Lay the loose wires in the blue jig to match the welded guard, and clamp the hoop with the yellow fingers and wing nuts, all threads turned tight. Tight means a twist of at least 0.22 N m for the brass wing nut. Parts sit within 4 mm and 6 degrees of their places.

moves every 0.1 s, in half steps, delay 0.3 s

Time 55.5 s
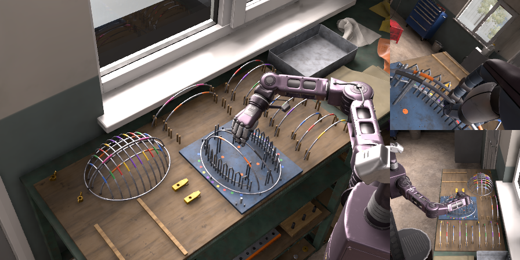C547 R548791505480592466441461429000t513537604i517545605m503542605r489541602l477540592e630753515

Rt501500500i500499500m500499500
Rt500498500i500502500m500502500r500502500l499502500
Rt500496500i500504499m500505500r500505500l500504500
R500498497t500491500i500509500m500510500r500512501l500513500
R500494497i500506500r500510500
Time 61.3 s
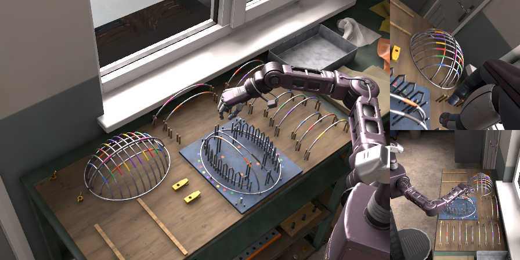C547 R537778516479598499406479473005t513526604i513551605m506537562r492533555l482533550e633748515

R528522456500468497500t500499501i500502501m500499500r500500501l500500501
R516526474500480497500t500502500i500499500m500499500r500501500l500501500
R507518488t500497501i499505501m500500502r500500501l500500501
R501504496498498499500l500500501
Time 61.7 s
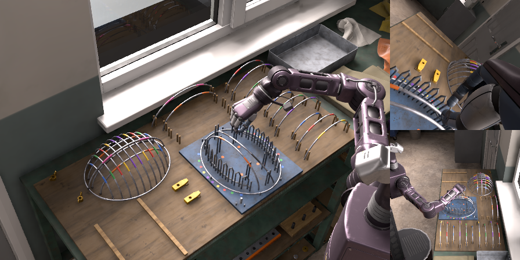C547 R545780504481598493418481446001t513529603i514548604m506537560r492533554l482532548e636749514

hold
hold
hold
hold
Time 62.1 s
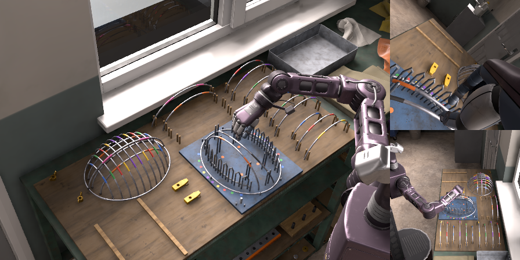C547 R546782503482598492420481443005t513526604i513552605m506537562r492534555l482533550e636749514

R500516497
R501530498501500498500
R501538498
R500534500
R498524499
hold
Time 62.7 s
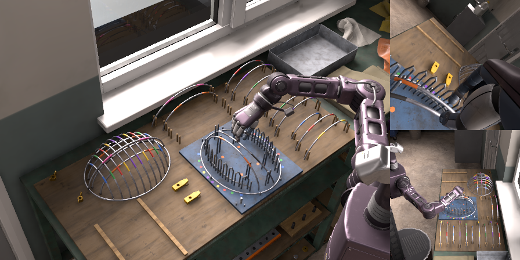C547 R546786503483598492420482443006t513526604i513552605m506537562r492534555l482533550e636750514

R500500497
hold
hold
Rt499504500i500496500
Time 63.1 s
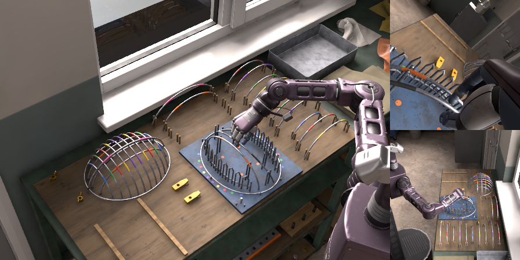C547 R546790503483598492420482443006t513526604i513552605m506537562r492534555l482533550e636750514

R500498497
Rt500504500
Rt500504500i500496500
Rt500504500i500496500
Rt500504500i500495500
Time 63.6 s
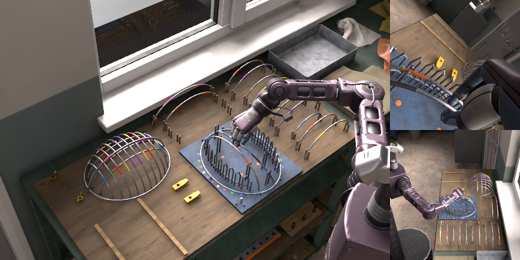C547 R546790503483598492420482443000t512530604i513549605m506537562r492534555l482533550e636750514

Rt500501500i500498500
Rt501505498i501494497m500500499r500500499l500500499
Rm500500497r500500498l501500498
Rt501507498i501492498r500500497
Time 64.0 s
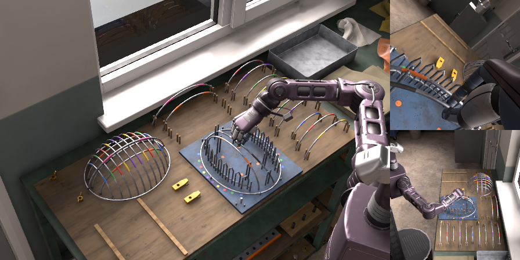C547 R546790503483598492420482443000t512532605i513547606m506537562r492534555l482533550e636750514

Ri501493498m500500497l501500498
Ri501493498m500500497r500500498l500500498
R498498499r500500498
hold
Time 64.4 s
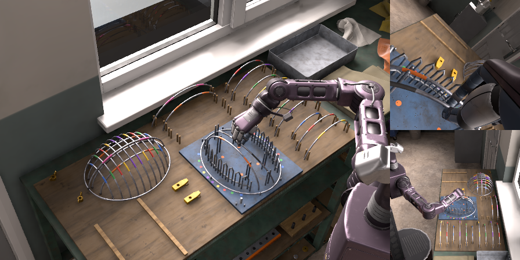C547 R546790503483598492420482443000t512533604i514546606m506537559r492533553l483533548e636750514

R500494497m500500499r500501499l500501499
R500486497
R501476498
R501470498
R500474497m500500499r499501499l500501499
